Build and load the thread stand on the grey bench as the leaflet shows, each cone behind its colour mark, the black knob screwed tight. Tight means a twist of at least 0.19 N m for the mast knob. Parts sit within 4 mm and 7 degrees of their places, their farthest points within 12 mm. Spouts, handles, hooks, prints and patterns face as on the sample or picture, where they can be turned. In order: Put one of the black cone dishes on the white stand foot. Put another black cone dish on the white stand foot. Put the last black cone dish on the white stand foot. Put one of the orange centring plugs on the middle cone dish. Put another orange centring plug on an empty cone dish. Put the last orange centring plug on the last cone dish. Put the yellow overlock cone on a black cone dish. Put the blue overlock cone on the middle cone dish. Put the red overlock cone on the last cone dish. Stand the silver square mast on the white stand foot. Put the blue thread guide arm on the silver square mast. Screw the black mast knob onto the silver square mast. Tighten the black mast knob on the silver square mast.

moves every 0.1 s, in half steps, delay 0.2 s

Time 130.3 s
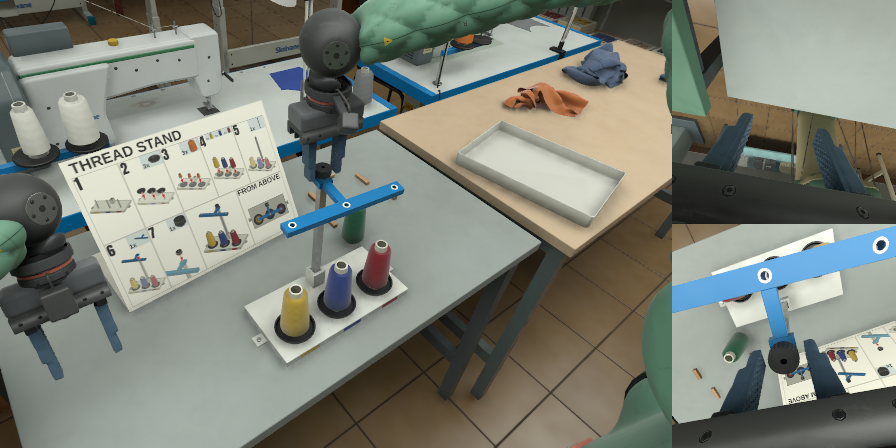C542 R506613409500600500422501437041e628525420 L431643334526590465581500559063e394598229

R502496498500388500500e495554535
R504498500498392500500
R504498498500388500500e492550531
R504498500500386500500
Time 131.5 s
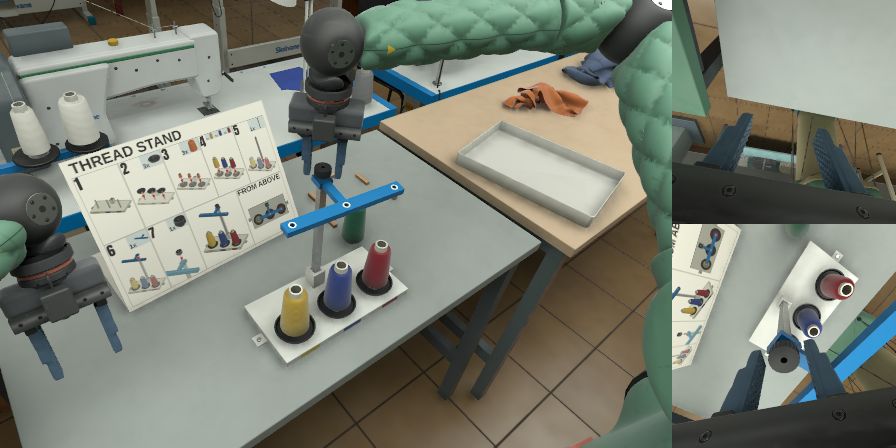C542 R506613408500600500600500500041e629553437 L431643334526590465581500559063e394597229

R502498500500388500500e485534513
R502498500500388500500
R504496498500390500500e485536513
R504498498500388500500
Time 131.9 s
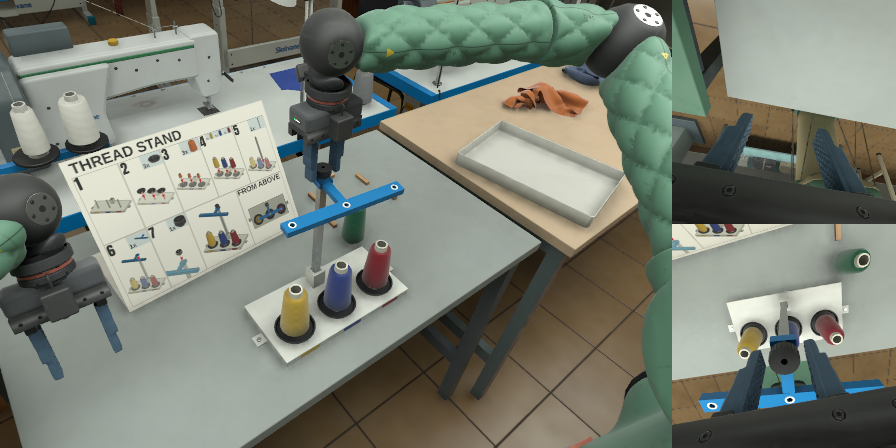C542 R506613409500600500569500573041e628560440 L431643334526590465581500559063e394598229

R504498500500394500500e487534511
R504498500500436500500
R504496500500476500500
hold
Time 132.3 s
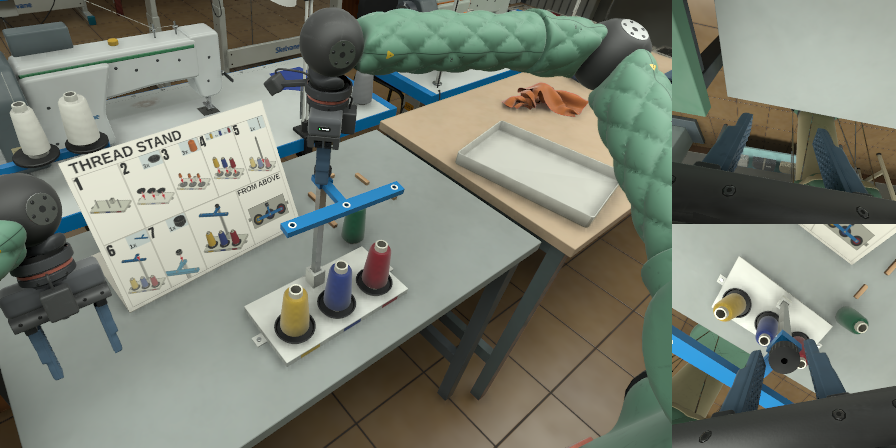C542 R506613409500600500499500600041e627567442 L431643334526590465581500559063e394598229

R502498500
hold
hold
R504498500500500500478
hold
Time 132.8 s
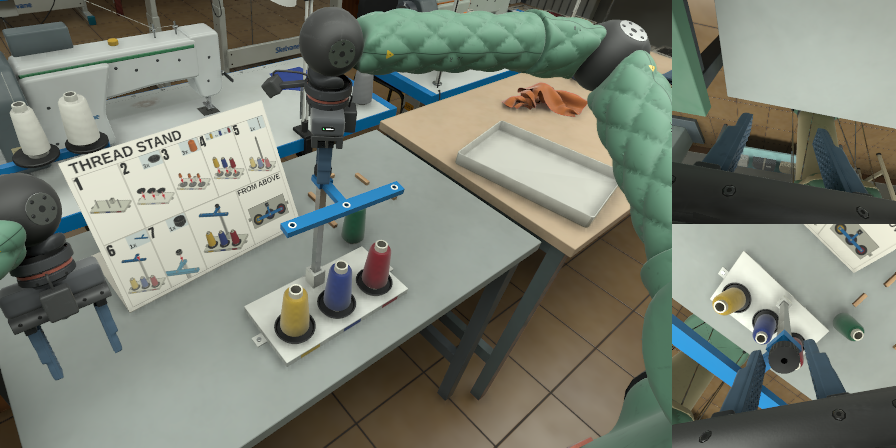C542 R506613409500600500495500600041e627567442 L431643334526590465581500559063e394598229

hold
hold
R502498498500524500500
R502498498500568500500e494486496
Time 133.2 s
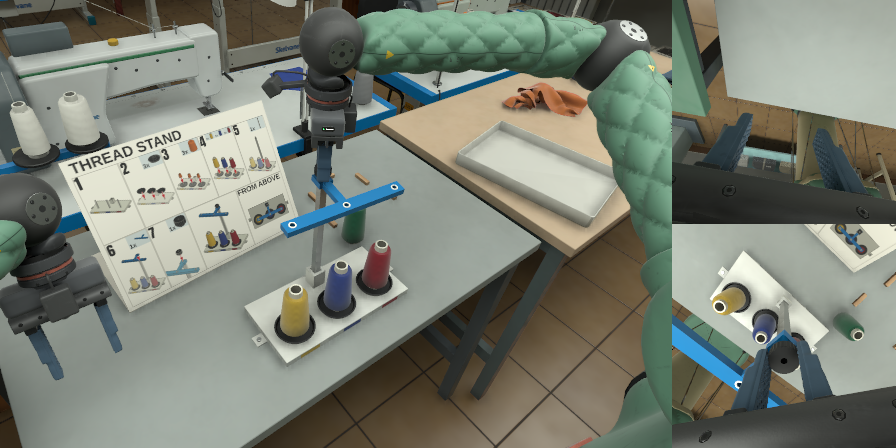C542 R506613409500600500495500600028e627567442 L431643334526590465581500559063e394598229

R504498500500600500500
R504498500500608502500e497476490
R504498500500612500500
R502498500500612500500e493470488
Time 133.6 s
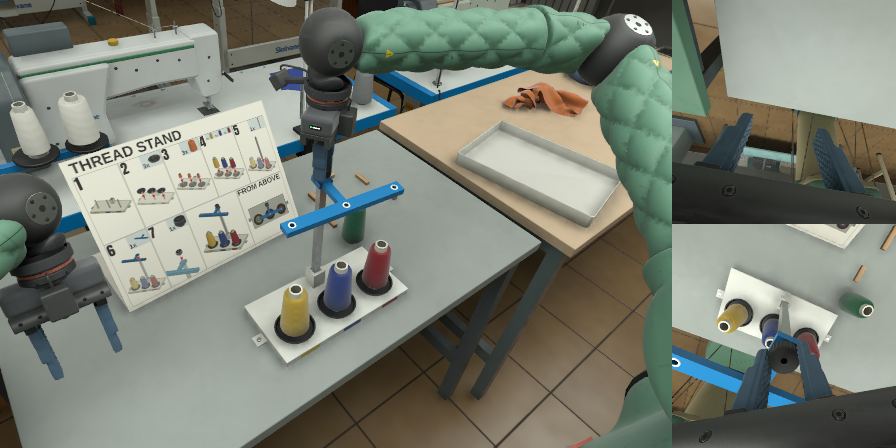C542 R506613408501600500536500593028e628564441 L431643334526590465581500559063e394597229

R502498500500610500500
R504498500500612500500e495472488
R504498500500612500500
R504498498500610500500e493470486
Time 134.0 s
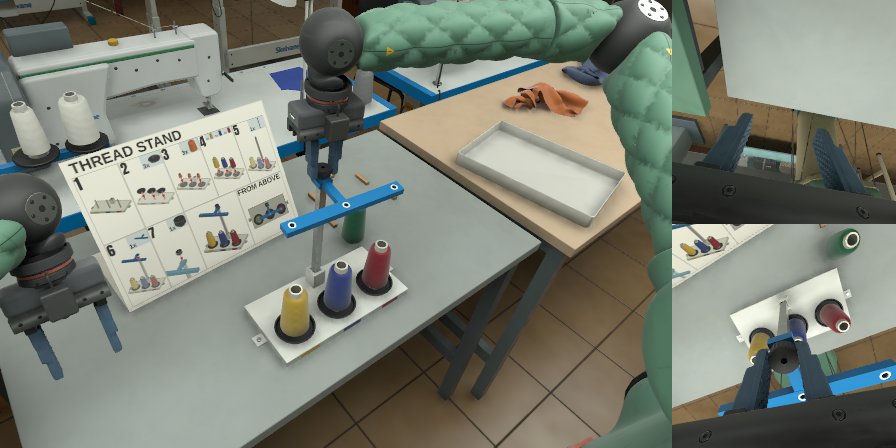C542 R506613409500600500593500537028e629557439 L431643334526590465581500559063e394597229

R502498498500608500500
R502498500500612500500e491466485
R504498500500610500500
R504498500500612500500e491464481
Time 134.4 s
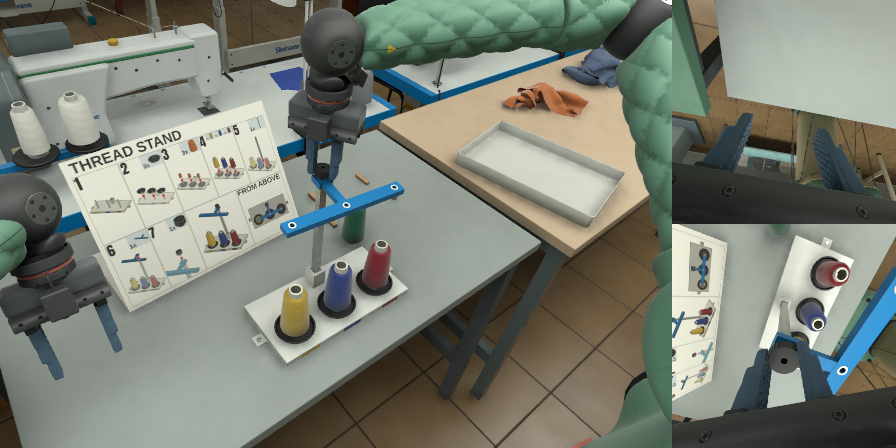C542 R506613408500600500591500458028e630550435 L431643334526590465581500559063e394598229

R504498500500614500500
R504498500500614500500e486460477
R504498500500610500500
R502498500500610500500e482458475
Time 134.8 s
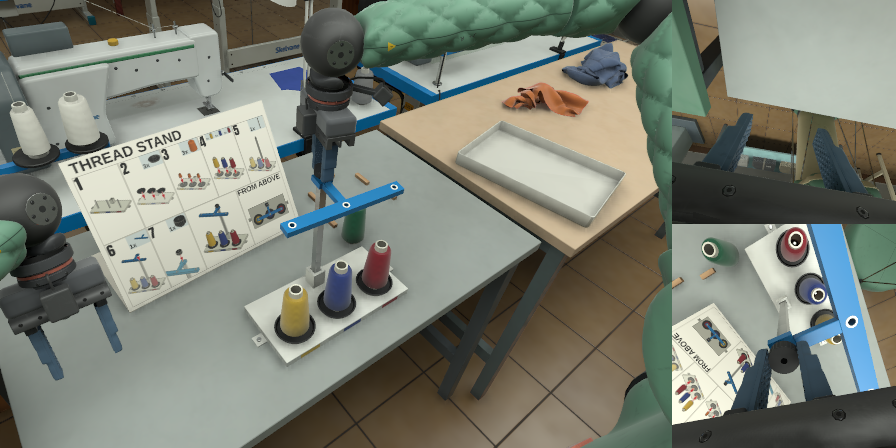C542 R506613409499600500531500405028e630541431 L431643334526590465581500559063e394598229

R502498500500612500500
R504498498500614500500e480456469
R504498498500612500500
R504498500500610500500e475454464
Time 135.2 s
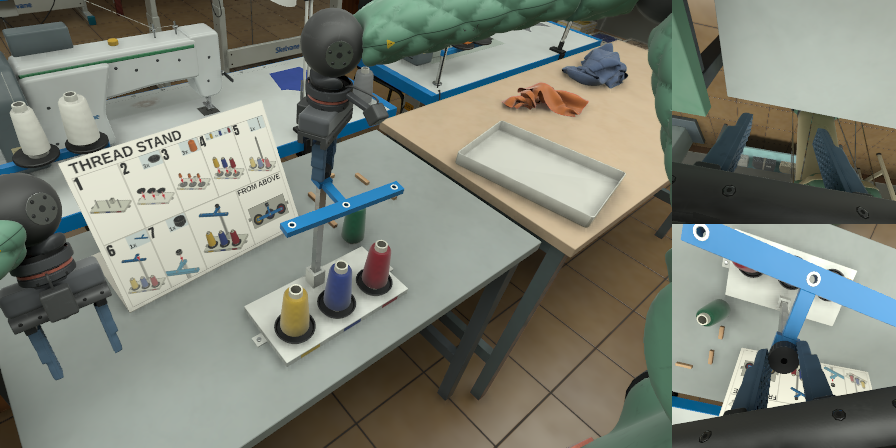C542 R506613409500600500453500412028e629532425 L431643334526590465581500559063e394597229

R502498500500612500500
R504498500500610500500e471452458
R504498500500614500500
R504498500500612500500
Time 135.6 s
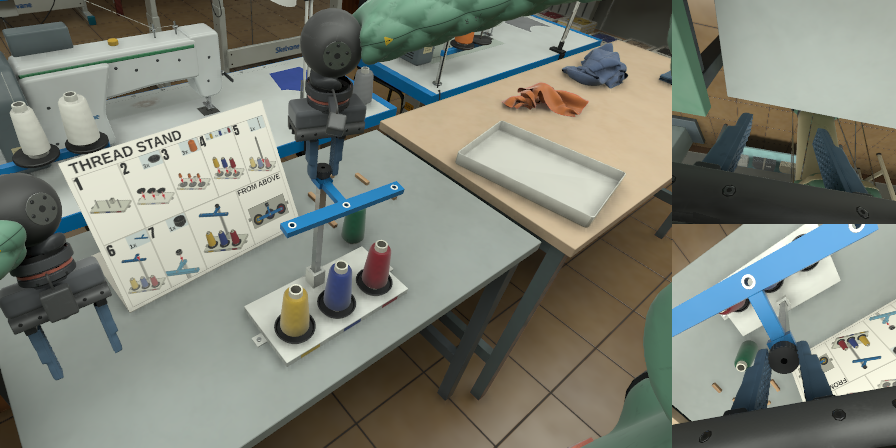C542 R506614409500600501403500474028e627521417 L431643334526590465581500559063e394598229

R502500500500610500500e460450447
R502500500500610500500
R504500500500612500500
R504500500500612498500
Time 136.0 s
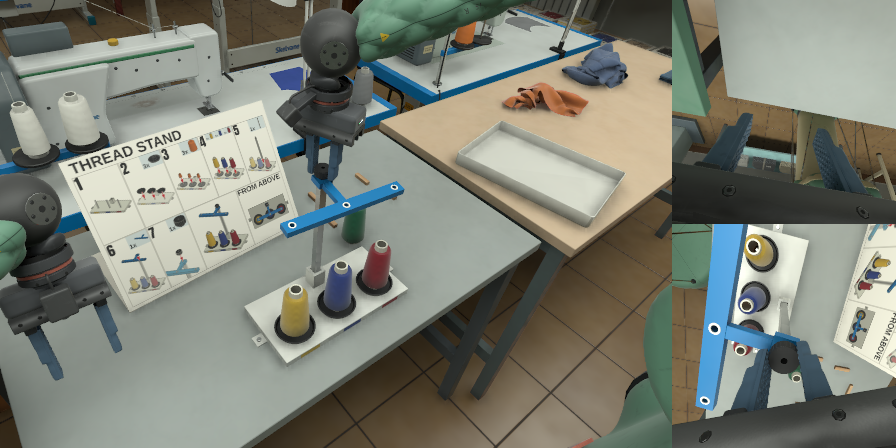C542 R506614409500600500415500553028e623509405 L431643334526590465581500559063e394598229

R504500500500586498500
R504498500500542500500
R504498500500512500500
hold
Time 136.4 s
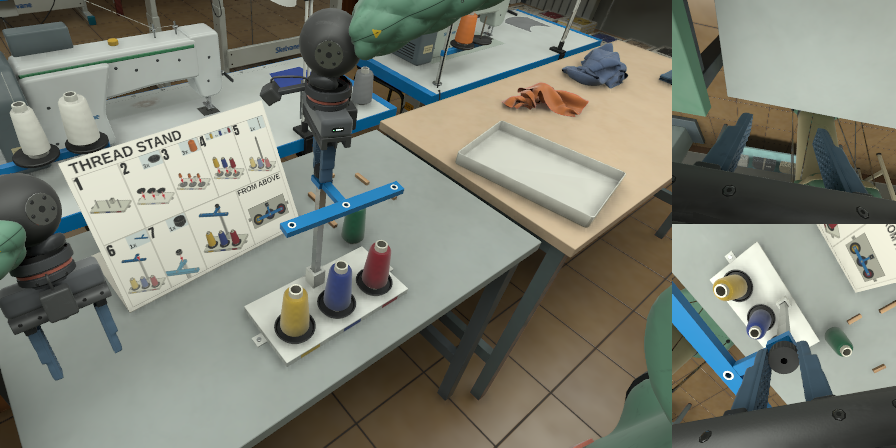C542 R506614408500600500475500597028e617498392 L431643334526590465581500559063e394598229

hold
R504498498500500500514
hold
hold
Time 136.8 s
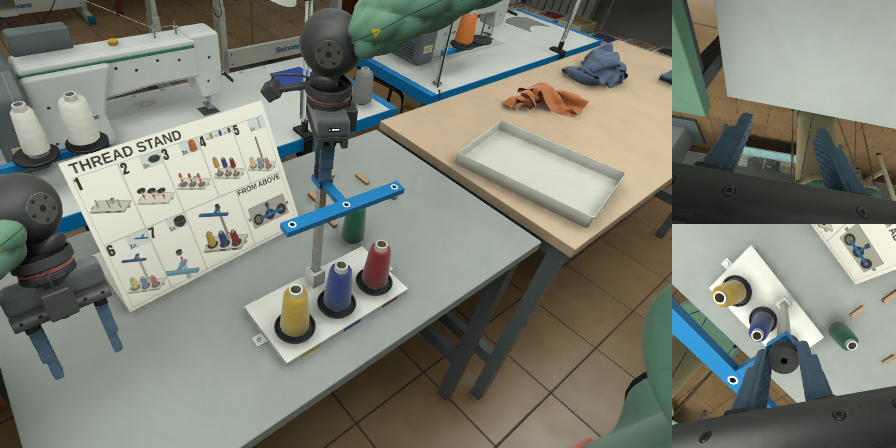C542 R506614409500600500480500598028e617497391 L431643334526590465581500559063e394597229

R502498500
R502498500500474500500
R504498500500432500500
R504498502500402500500
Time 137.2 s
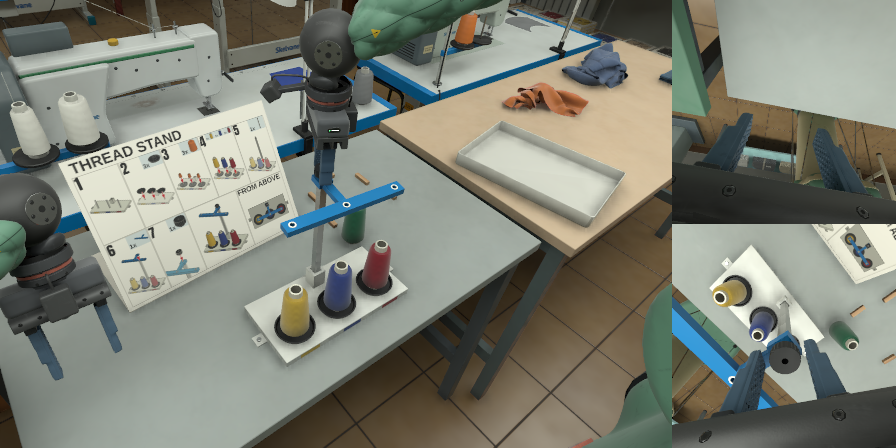C542 R506614408500600500480500598042e617497390 L431643334526590465581500559063e394598229

R504498502500390500500
R504498500500388500500e509562569
R502498498500390500500
R502496496500386500500
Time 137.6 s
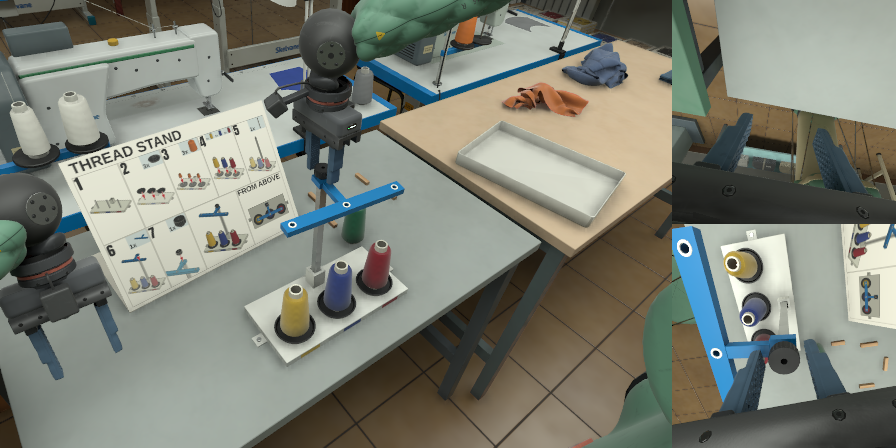C542 R506614409501600500426500568042e622507403 L431643334526590465581500559063e394597229

R502498500500388500500e505564560
R504498500500388500500
R504498500500390500500e500560548
R504498500498390500500
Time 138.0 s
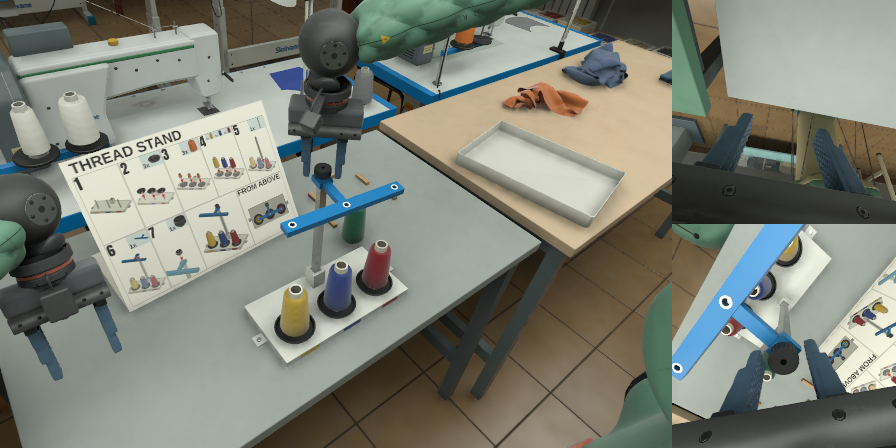C542 R506614409501600501400501492042e626519415 L431643334526590465581500559063e394598229

R502498500498390500500e495558542
R502498500500390500500
R502498498500386502500e493552537
R504498498500390500500
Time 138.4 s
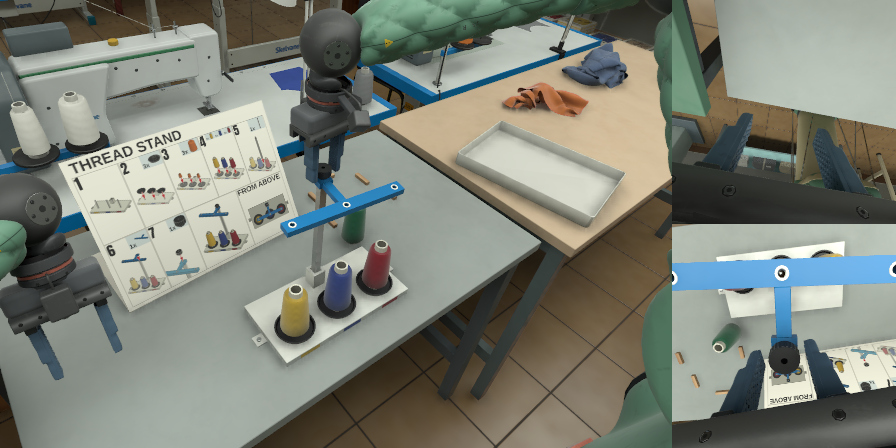C542 R506614409500600500437500423042e629530424 L431643334526590465581500559063e394598229

R504498498500388500500e490550531
R504498500500388500500
R502498500500390500500e490550527
R502498500498390500500e488546523
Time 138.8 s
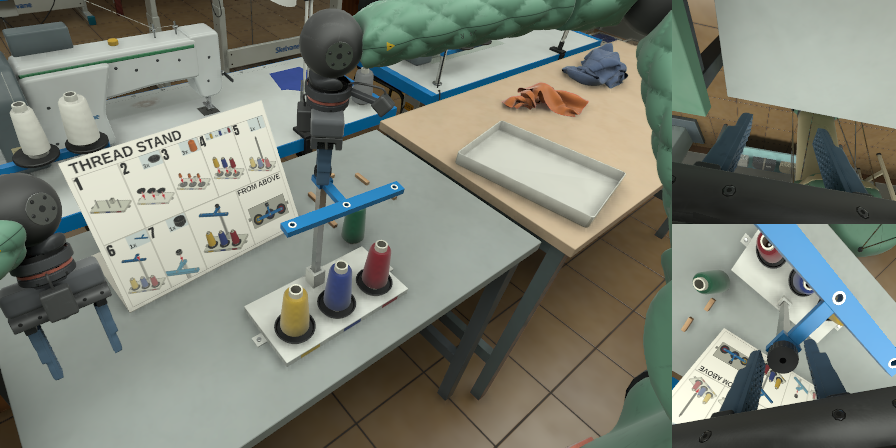C542 R506614408500600501514501401042e630540430 L431643334526590465581500559063e394597229

R502498500498388500500
R504496500500386500500e488546523
R504498500500390500500
R504498498500390500500e485540517
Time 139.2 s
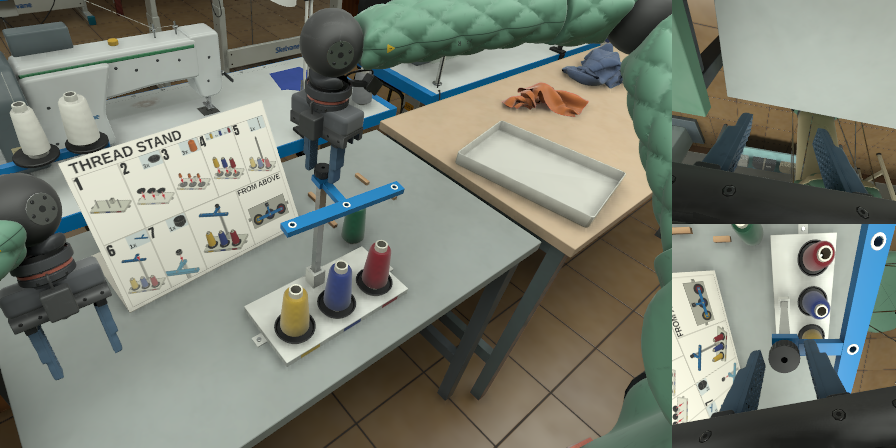C542 R506614409500600500582500443042e630549435 L431643334526590465581500559063e394598229

R504498498500390500500
R502496498500388500500e485538515
R502498500500388500500
R502498500500388500500e485538515
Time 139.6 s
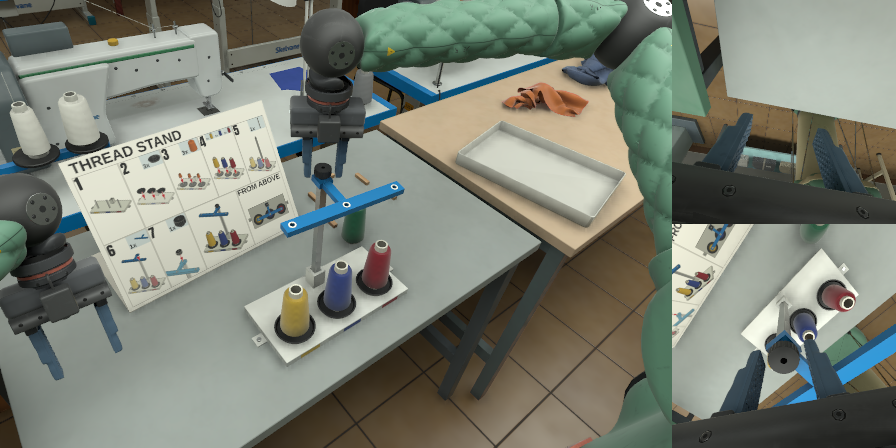C542 R506613408500600500598500520042e629557438 L431643334526590465581500559063e394598229

R504498500500388500500
R504498500500388500500e487532511
R504498500500390500500
R504496500500414500500
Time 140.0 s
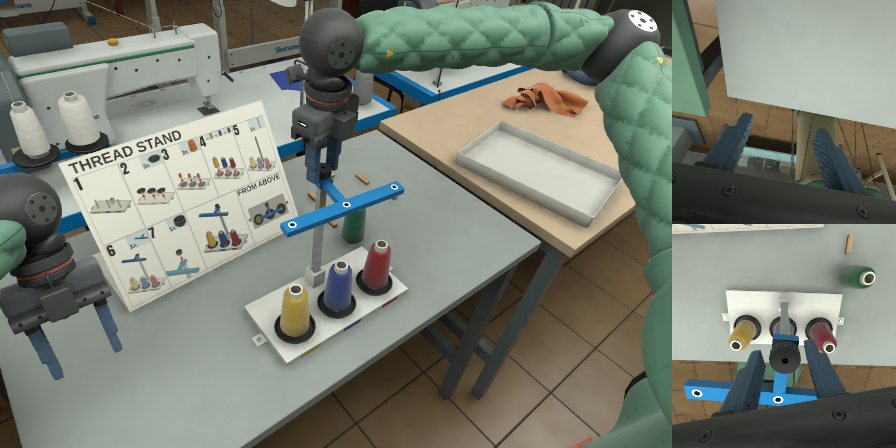C542 R506613408500600500552500586042e628564441 L431643334526590465581500559063e394598229

R504498500500456500500
hold
hold
R502496498500500500477
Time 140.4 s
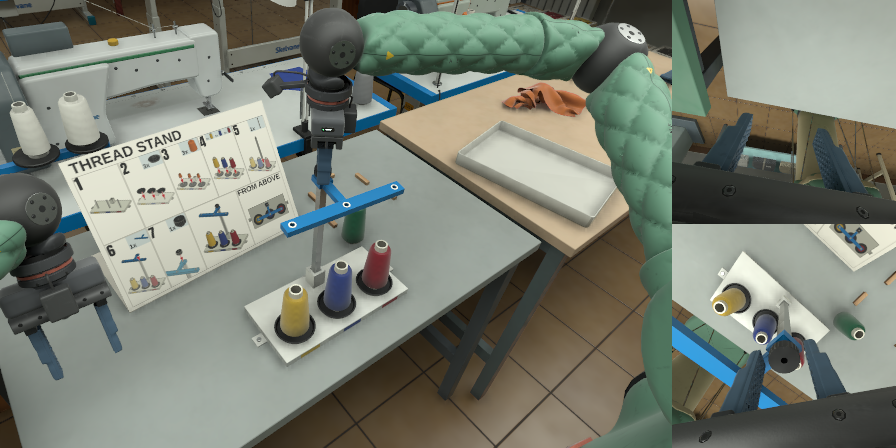C542 R506614409500600500495500600042e627569443 L431643334526590465581500559063e394598229

hold
R502498500
hold
hold
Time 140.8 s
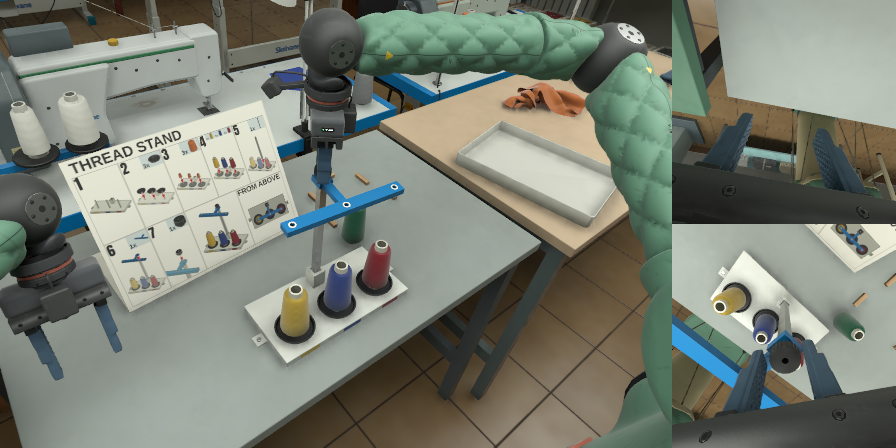C542 R506613408501600500495500600029e627569443 L431643334526590465581500559063e394598229

hold
R504498500500508500500e496498500
R504498500500546500500e496488496
R504498500502586500500
R504498500502608500500e495476492
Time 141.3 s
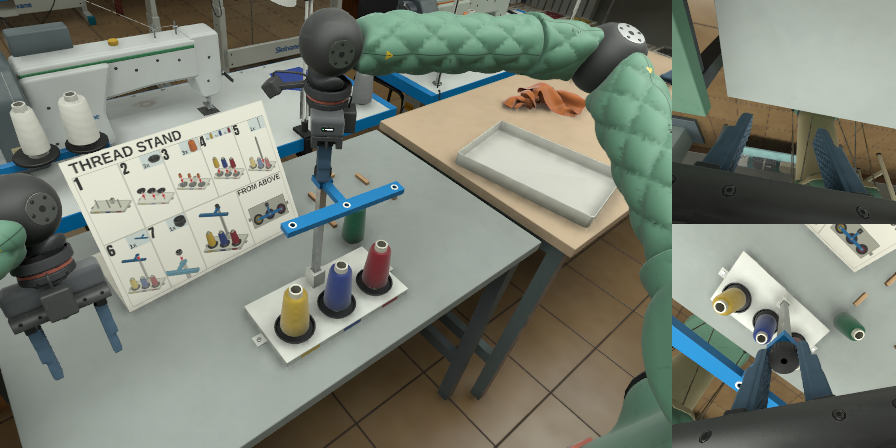C542 R506613409501600500497500600028e627568442 L431643334526590465581500559063e394598229

R502500500500612500500
R502500500500612500500e495472490
R504500500500612500500
R504500500500610500500e495472488
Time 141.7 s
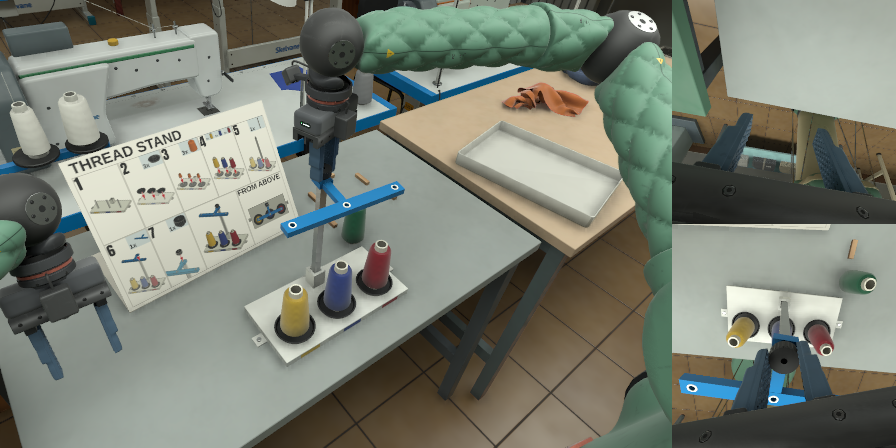C542 R506614408500600499563500578028e628563441 L431643334526590465581500559063e394597229

R504500500500610500500
R502500500500612500500e491470487
R502500498500612500500
R504500498500612500500e489466485
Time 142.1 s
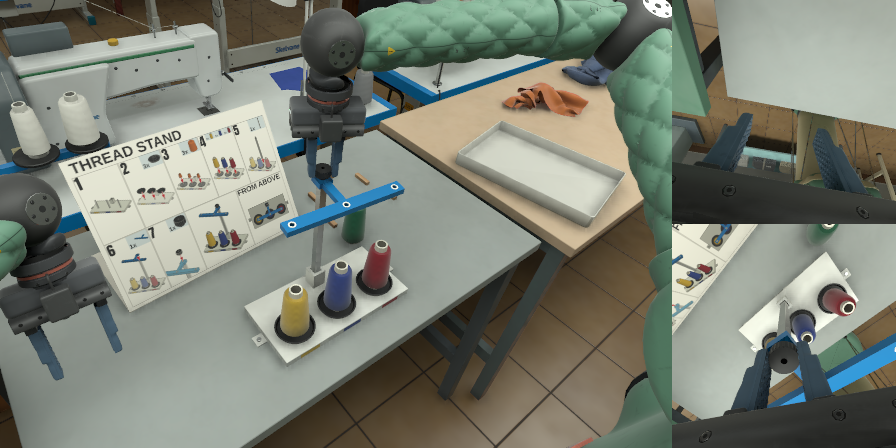C542 R506614409500600500600500508028e630556438 L431643334526590465581500559063e394598229

R504500500500612500500
R504500500500612500500e489466483
R502500500500612500500
R502500500500610500500e486464479
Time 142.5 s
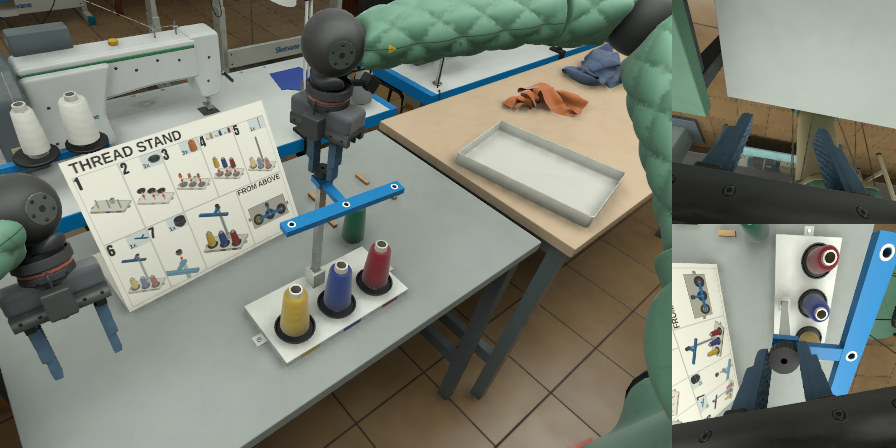C542 R506614409499600500574500433028e630548434 L431643334526590465581500559063e394597229

R504500500500610500500
R504500498500612500500e484460477
R504500498500612500500
R504500500500610500500e480460473
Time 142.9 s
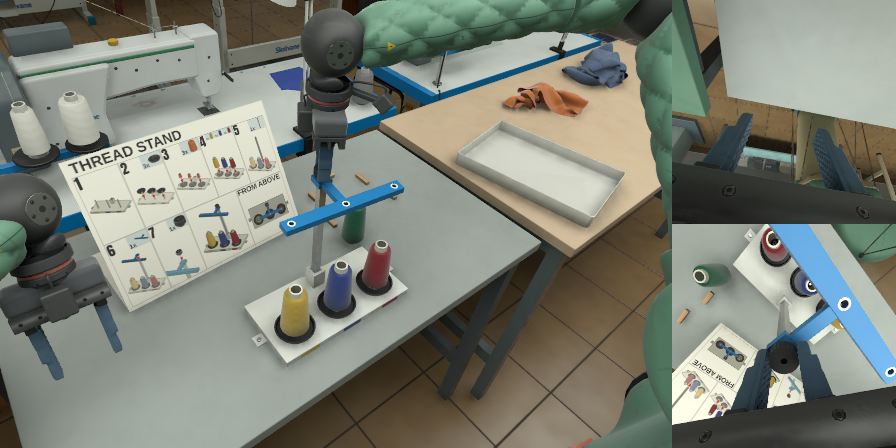C542 R506614409499600500501500400028e630539429 L431643334526590465581500559063e394598229

R504500500500610500500
R502500500500610500500e477454466
R502502500500614500500
R502502498500612500500e473452460
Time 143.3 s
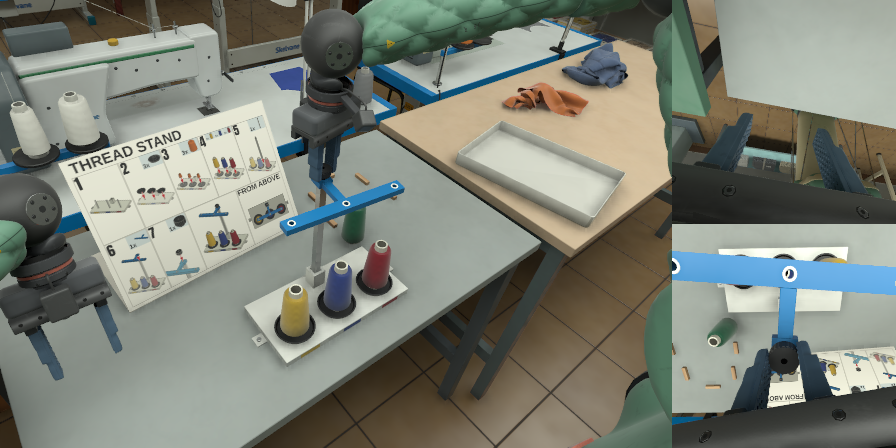C542 R506614409500600501429500430028e629529423 L431643334526590465581500559063e394598229

R504502500500612500500
R504502500500610500500e469452456
R504502500500612500500
R504502500500612500500
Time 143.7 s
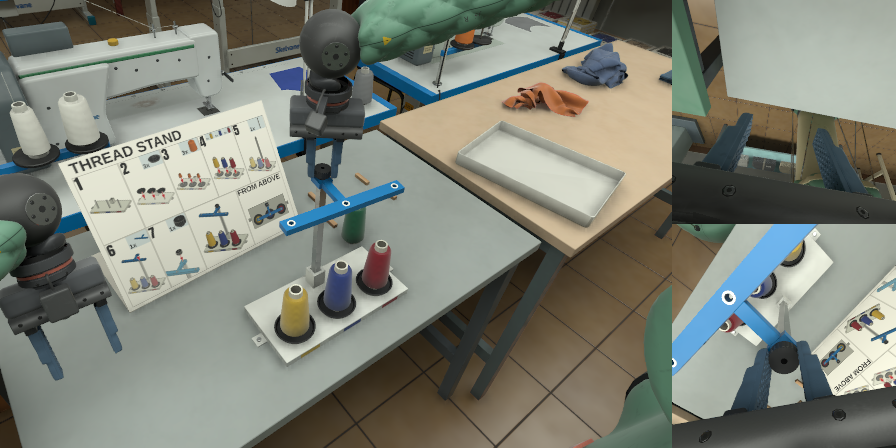C542 R506614408500600501400500505028e626518414 L431643334526590465581500559063e394598229

R504502500500612500500e457448441
R504502500500612500500
R502502498500604498500
R502502500500566498500
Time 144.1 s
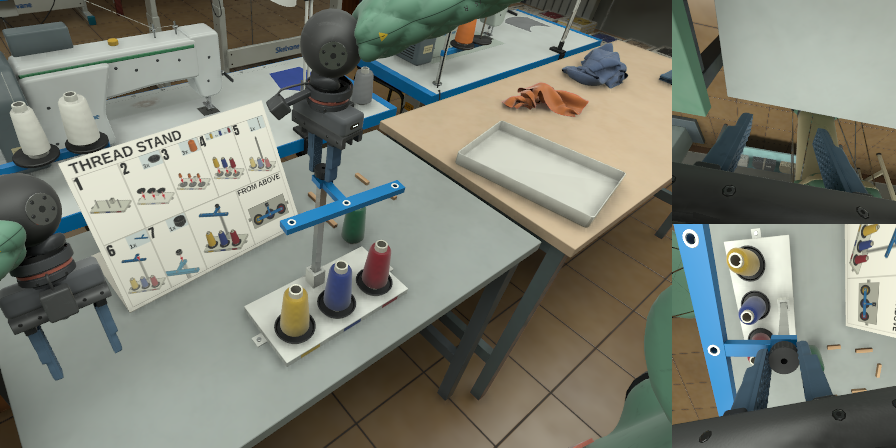C542 R506614409500600500436500577028e622506402 L431643334526590465581500559063e394598229

R504502500
R504502500500504500500
hold
R504502498
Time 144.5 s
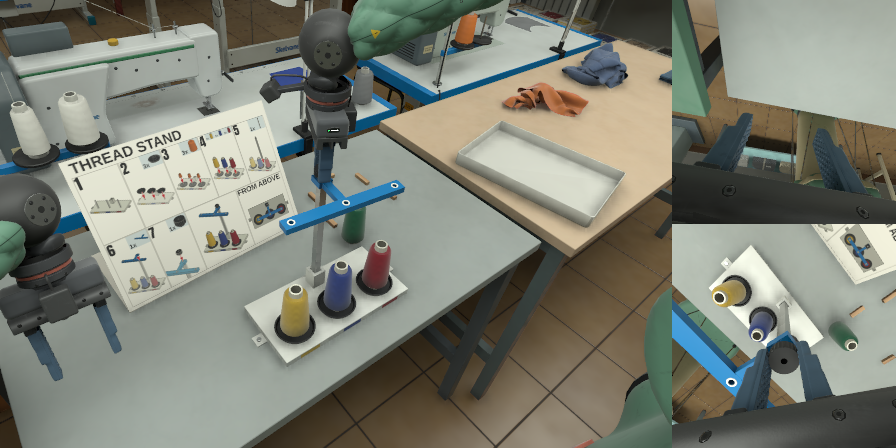C542 R506614409500600500480500598027e617499392 L431643334526590465581500559063e394598229

R504502498500498500514
hold
hold
R502496498
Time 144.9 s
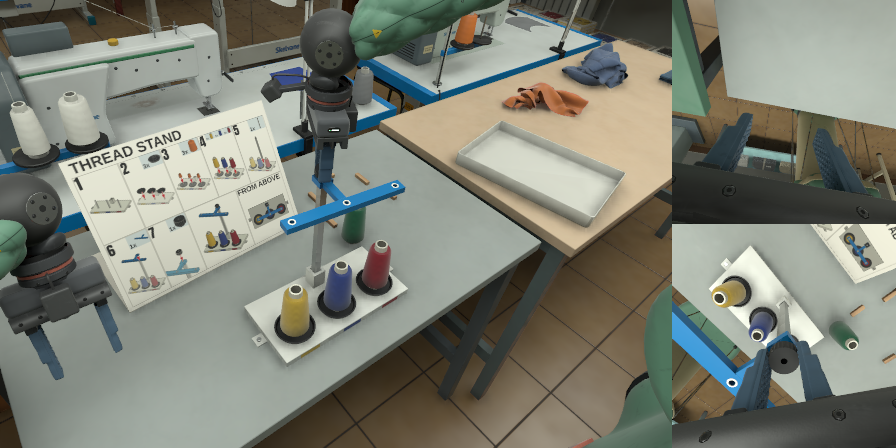C542 R506614409500600500481500598034e618498392 L431643334526590465581500559063e394597229

R502496498502492500500
R502496498502454500500
R504496498500412500500
R504498502498394500500
